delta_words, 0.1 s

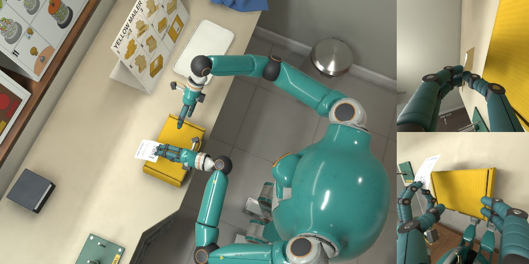R 67 1403 548, -20 86 -46, 34 51 79, 66, tips 0 -42 145, 12 41 146, -12 41 146. L -15 1415 421, -90 34 28, 32 94 -13, 0, tips 0 8 145, 12 -7 147, -12 -7 147. Base. Camera 2390, 8 94 33, 100 -9 0

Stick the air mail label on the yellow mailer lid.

R down 2 near 1 tipaway 0 open 1t500500500i500500500m500500500 L right 46 down 3 away 25 tipaway 0 open 1t500497499i500502499m500502499 B500500500
